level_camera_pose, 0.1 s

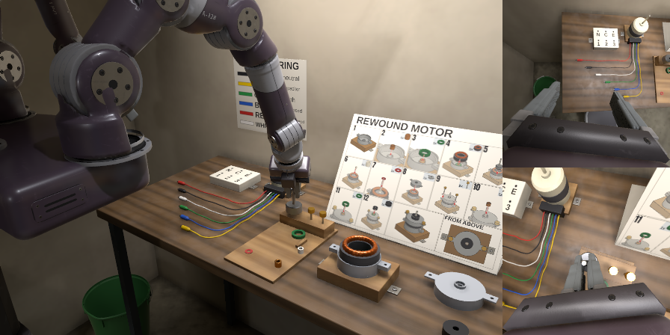R 87 470 986, 12 86 49, 97 0 -24, 11. L -375 278 1151, 39 87 31, 64 -1 -77, 94. Base. Camera 571, -2 37 93, 100 5 0
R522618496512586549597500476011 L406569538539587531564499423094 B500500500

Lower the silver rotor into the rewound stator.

R522618496512586549597500476000
